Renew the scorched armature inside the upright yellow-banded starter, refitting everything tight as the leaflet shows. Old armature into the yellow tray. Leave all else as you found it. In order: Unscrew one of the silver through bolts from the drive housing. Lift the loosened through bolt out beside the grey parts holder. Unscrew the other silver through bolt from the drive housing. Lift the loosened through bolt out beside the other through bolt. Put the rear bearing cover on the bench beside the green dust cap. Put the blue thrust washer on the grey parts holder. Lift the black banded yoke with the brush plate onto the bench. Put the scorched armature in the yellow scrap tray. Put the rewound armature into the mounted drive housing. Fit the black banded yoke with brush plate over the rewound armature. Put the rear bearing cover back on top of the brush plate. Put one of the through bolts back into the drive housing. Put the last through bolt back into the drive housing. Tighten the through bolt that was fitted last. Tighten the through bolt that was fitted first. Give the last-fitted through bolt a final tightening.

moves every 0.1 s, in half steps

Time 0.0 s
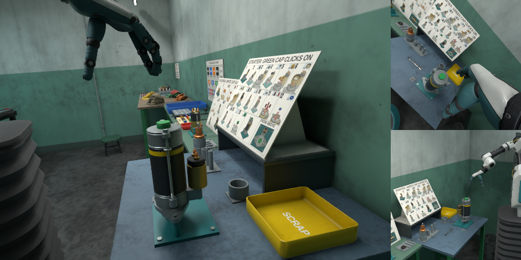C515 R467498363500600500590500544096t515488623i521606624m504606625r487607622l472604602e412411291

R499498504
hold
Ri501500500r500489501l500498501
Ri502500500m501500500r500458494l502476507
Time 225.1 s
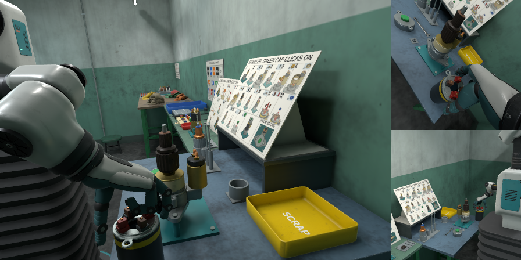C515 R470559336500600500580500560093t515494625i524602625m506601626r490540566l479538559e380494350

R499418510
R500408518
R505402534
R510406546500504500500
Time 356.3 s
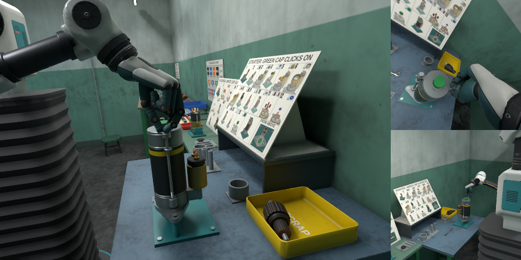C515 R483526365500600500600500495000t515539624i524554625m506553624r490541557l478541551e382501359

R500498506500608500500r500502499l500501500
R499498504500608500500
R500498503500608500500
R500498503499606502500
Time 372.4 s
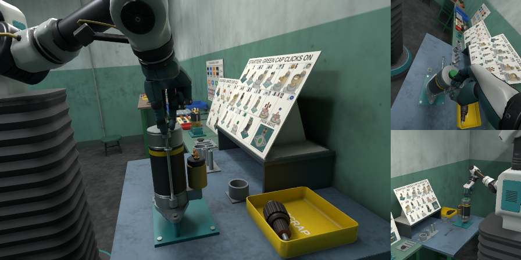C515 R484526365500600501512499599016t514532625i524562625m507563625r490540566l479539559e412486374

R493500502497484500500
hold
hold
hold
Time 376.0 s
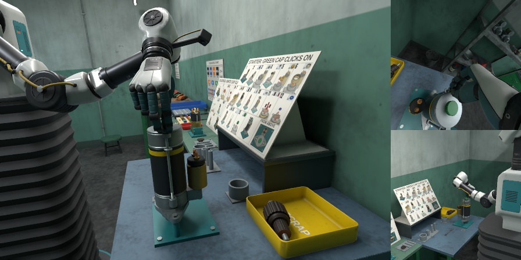C515 R483526366500600500489500401000t513540624i524554625m505554625r490543556l478542551e411508402

hold
hold
hold
R497494500t502508498i499497499
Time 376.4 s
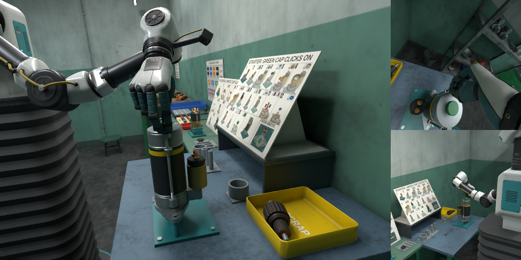C515 R483526366501600501488501401000t513540624i524554625m505554625r490543556l478542551e412507402

R497490500499494502500t501503499i499499499m500499499
R497490500497472500500t500499500i500501500m500501500
R497490500498446499500t500497500i500503500m500503500
R496492502500422500500t500496500i500505500m500505500
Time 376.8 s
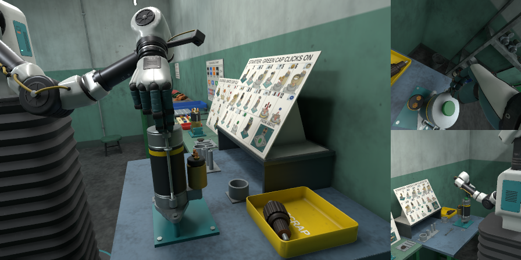C515 R483525366500600500515500401005t513537624i524556625m505556625r490543556l478542551e408510399

R496494502500408500500t501494499i500507500m500507500r500499502l500499503
R496496502500400500500t501495500r500498506
R497496500501398498500t501497500m501503500r500499504l501498506
R499498502501400498500r500497504
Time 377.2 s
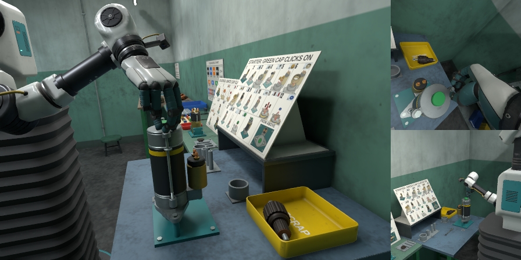C515 R483525365500600499576500435016t514531624i524562625m506562625r490541561l479540556e394514382

R497496503500400500500t501500500r500498504l500500503
R496496505500398500500i499500500l500500502
R497496503503400500500l500500502
R499496502503404500500r500501501
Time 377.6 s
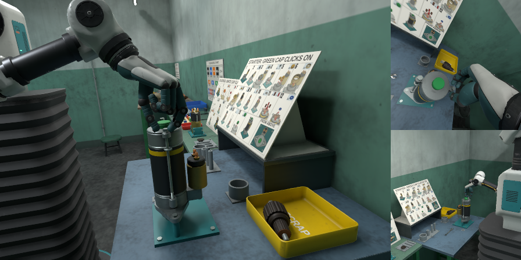C515 R483525365499600499600501503016t515531624i523562625m506563625r490539564l478539559e382502359

R500494500503410500500r500501501
R502494501503414500500r500501501
R502494501503416500500r500500501
R500496500503416500500
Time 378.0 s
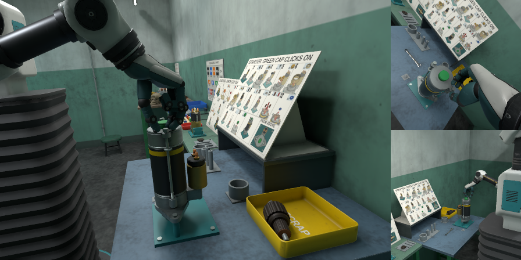C515 R483525365500600499583501555016t515531624i523562625m506563625r490540566l478539559e386494356

R500498500500412500500
R500498500500410500500
R500496503500416500500
R499496504500426500500
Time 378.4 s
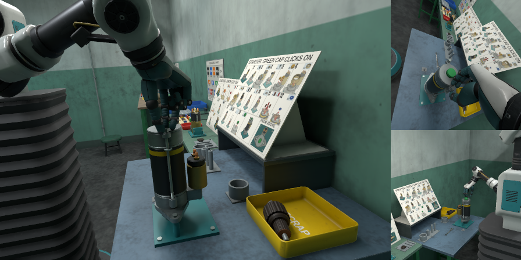C515 R484525365501600500529500596016t515531624i523562625m506563625r490540566l478539559e405491368

R496498505500446500500
R493502505499466502500
R493500502497484500500
hold
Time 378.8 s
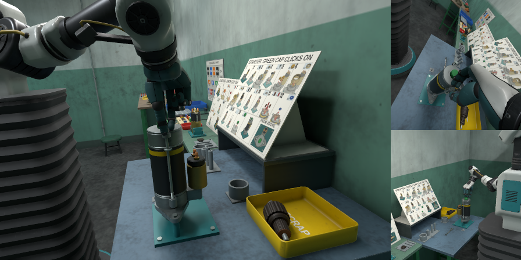C515 R484526365501600500507500600016t515531624i523562625m506563625r490540566l478539559e415484376

hold
Ri501500501
Rt500504500i500497500m500496500
Ri500496500
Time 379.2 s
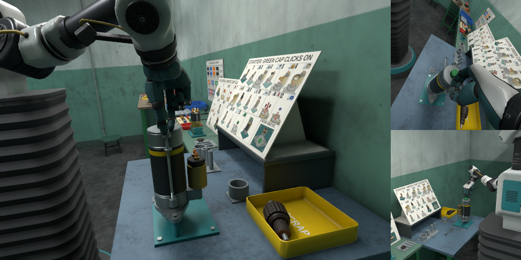C515 R484526365501600500507500600012t515533624i524561625m506561625r490540566l478539559e415484376

R495498503t500504500i500495500m500496500
Rt500503500i500496500m500496500
Rt500499500i500495500m500496500
Ri500495500m500496500
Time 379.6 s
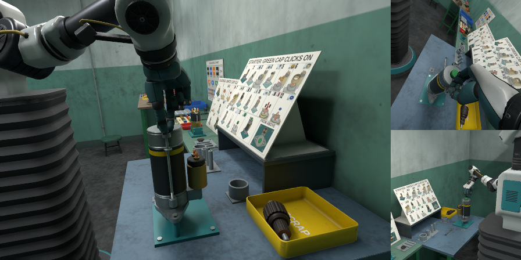C515 R483526365501600500507500600006t515535624i524556626m506556625r490540566l478539559e415484376

Ri500495500m500495500
Ri500500499m500495500
Rt501504499i499498499m500499499
Rt501509498i499496498m499499498r500501498l501500498
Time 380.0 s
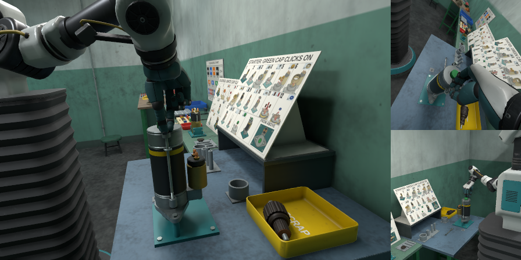C515 R483526365501600500507500600004t515534624i524554625m507553626r490540566l478539559e415484376

R496498499500504500500t501512497i499494498m499497497r500500497
R496498499500524500500t501510497r500500497l501500497
R496498502500548500500i498493498m500495498r500500497
R496498502500568500500r500500497l500500498
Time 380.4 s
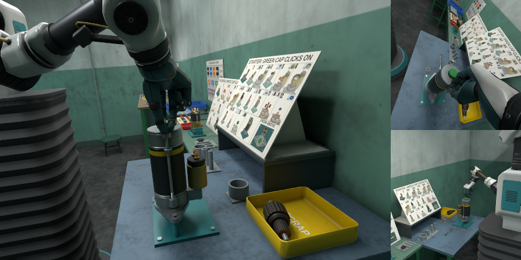C515 R483526365500600500530500595000t515538623i524553625m506554625r490540562l479539556e409489372

R496498502500582500500i498494498r500500497l500500498
R496498502500588500500m500494498r500500497l500500498
R495498503501586498500
R496498505501584498500r500501498l500501498
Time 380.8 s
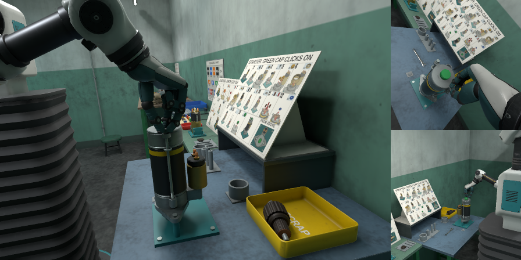C515 R483526365500600500580500560000t515538623i524553625m506554625r491540559l479540554e390494358

R496498505501586498500
R496498505500586500500
R496498505500590500500t501509498i498493498m500496498r499501498l500501498
R498500506500596500500
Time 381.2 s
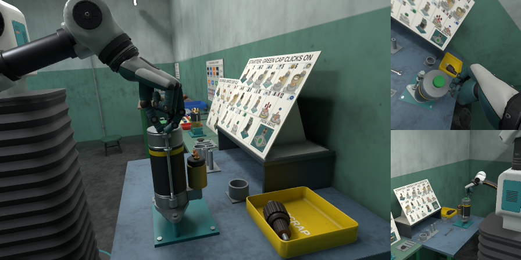C515 R483526365500600500600500501000t515538624i524553626m507554625r490541557l478541552e382498356

R498500506500604500500
R499498504500608500500t501509497m499494497r500502499
R499498504500608500500i498491497
R499500504499606502500
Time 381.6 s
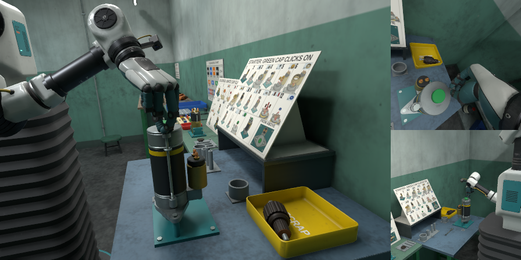C515 R483526365501600501573500431000t514538624i524552626m506553625r490543556l478541551e391513377

R497500503499608502500m500493497
R497500503499608502500
R497498503499600502500
R497498503499584502500t503510497m499495498
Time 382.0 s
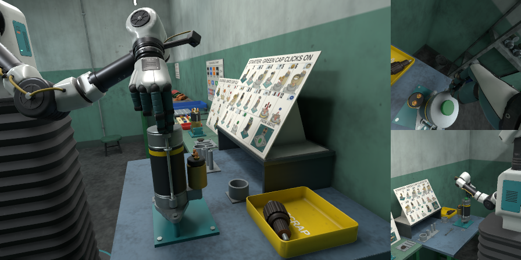C515 R483526365501600500508500400000t514538624i525551626m506553625r490543556l478541551e406511398

R497498503499560502500
R497498503499532502500m500494497
hold
hold
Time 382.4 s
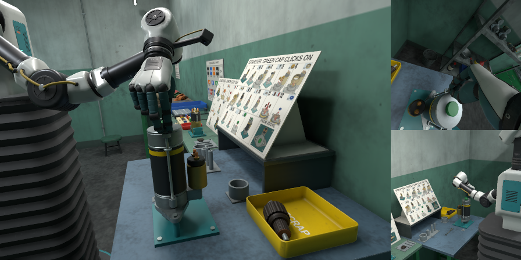C515 R483526365500600500487500401000t515538624i525551626m507553625r490543556l478541551e412507402

hold
R497494503500498500500t501506499i498496499m499497499
R497490503500492500500t500501500i500499500m500499500
R497490503500470500500t500498500i500501500m500502500
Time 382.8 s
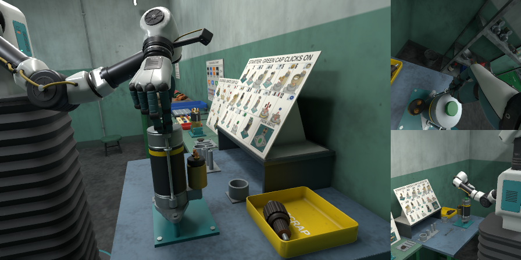C515 R483526366500600500492500400001t515537624i525552626m507554627r490543556l478541551e412507402

R496492502498446499500t500496499i501506500m500504499
R496494502498422499500t500492500i500511499m500509499r500499502l500499501
R496496502500406500500i500512499m500509499r500498504l500499503
R497496500500402500500t500498501i499509498m500505500r500499503l500499503
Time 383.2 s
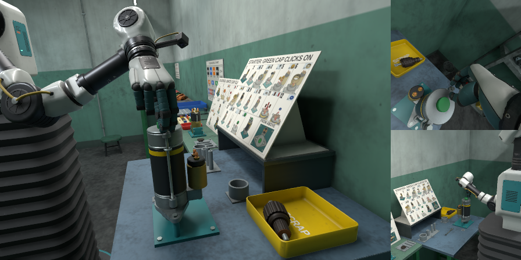C515 R483525366500600500549500413018t515530624i525562626m507563625r490541558l478540553e401514393

R497496500501400498500t500501500i499503499m500501500r500499506l501499505
R499496502501398498500i499499500m500499500r500499505
R497494503500400500500r500500504l500500503
R497494503500398500500r500500502l500500502
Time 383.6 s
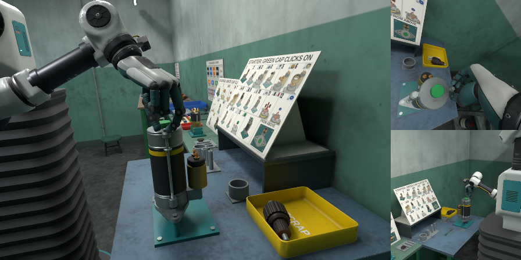C515 R483525365500600499595500468016t515532624i524563625m507563625r490541564l478540557e387510370

R497496503503400500500r500500502l500500502
R499494502503404500500
R500494500503410500500
R501494498503414500500
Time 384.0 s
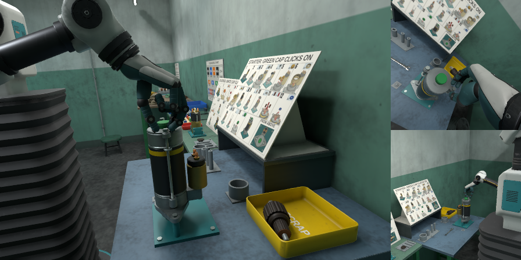C515 R483525365499600499596501528016t515532624i524562625m507563625r490541565l478540559e382496355

R501496498503418500500
R501496498501416498500
R500496500500412500500
R499496502500410500500
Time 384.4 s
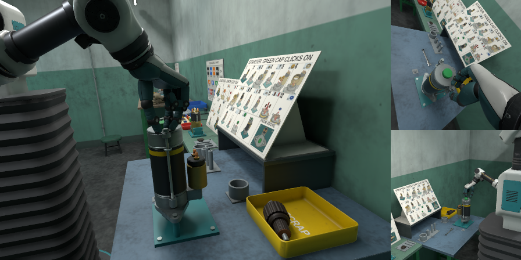C515 R483525365500600499556500583016t515532624i524562625m507563625r490541565l478540559e394494361

R499496504500416500500
R499496504500426500500
R496498505500444500500
R495502503499464502500
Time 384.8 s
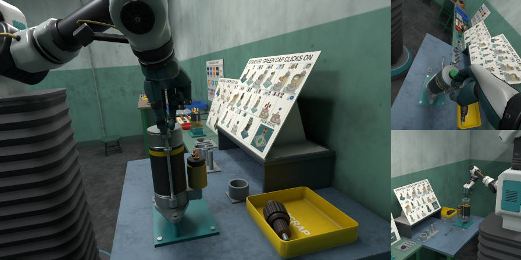C515 R484526365501600501511499599016t515532624i524562625m507563625r490541565l478540559e412486374

hold
R493498502497496500500
hold
hold
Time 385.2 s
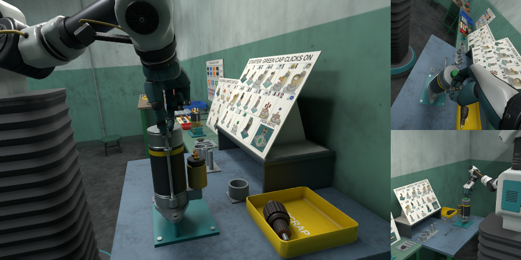C515 R483526365500600500507500600016t515532624i523562625m507563625r490541565l478540559e415484376

Rt500504500i500496500m500495500
hold
Rt500504500i500495500m500495500
Rt500504500i500495500m500495500
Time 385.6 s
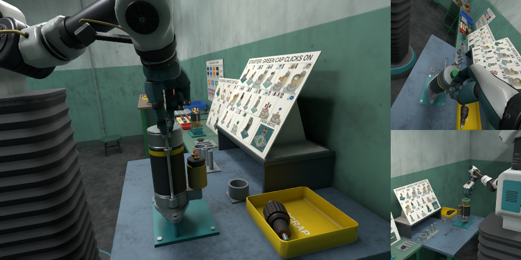C515 R483526365500600500507500600008t515535624i524559625m507558625r490541565l478540559e415484376

Rt500504500i500495500m500495500
Rt500499500i500494500m500495500
Rt500502500i500497500m500499500
Rt501507498i499498499m499497498
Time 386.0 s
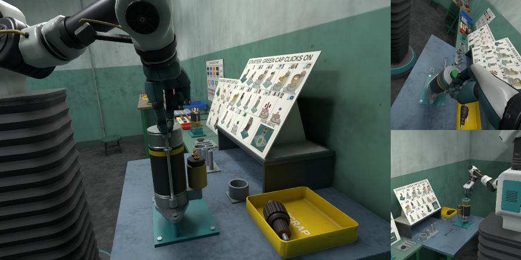C515 R483526365500600500507500600004t515536625i524554626m507555626r490541565l478540559e415484376

Rt501512496i499498498m499496497r500500497l501500498
Rt501513496i499496498m499495497
R496498502500504500500r500500497l501500497
R496498502500526500500i499495498m500494497r500500497
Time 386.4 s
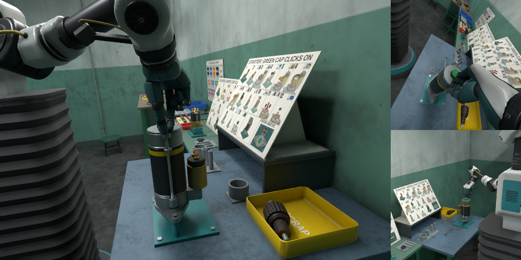C515 R483526365500600500508500600001t515538624i524554625m506554625r490541563l479540557e415484376

R496498502500550500500l500500498
R496498502498568499500r500500497l500500498
R496498502500582500500
R496498502501588498500r500501497l500501498
